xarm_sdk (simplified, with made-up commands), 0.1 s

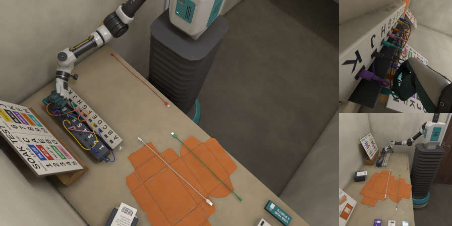R 675 -306 918, 93 -13 -35, 17 98 7, 0, tips 16 39 107, 19 53 109, 6 45 64, -10 43 57, -22 42 51. Base. Camera 799 367 2041, -38 -16 -91, -60 79 11
arm.set_servo_cartesian([675.3, -306.4, 917.9, 169.0, 69.3, 160.0])
arm.set_gripper_position(0)
arm.move_thumb(15.9, 39.2, 106.9)
arm.move_index(18.9, 52.5, 108.7)
arm.move_middle(6.4, 45.1, 63.6)
arm.move_ring(-10.0, 42.8, 56.6)
arm.move_little(-21.9, 41.5, 51.1)
base.move(0.0, 0.0, 0.0)

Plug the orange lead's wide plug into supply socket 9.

arm.set_servo_cartesian([672.8, -306.4, 919.4, 169.3, 69.3, 160.2])
arm.move_thumb(17.5, 35.8, 106.3)
arm.move_index(18.4, 58.2, 107.6)
arm.move_middle(6.4, 43.0, 71.8)
arm.move_ring(-10.0, 39.7, 64.3)
arm.move_little(-20.8, 39.4, 58.8)
base.move(0.0, 0.1, 0.0)
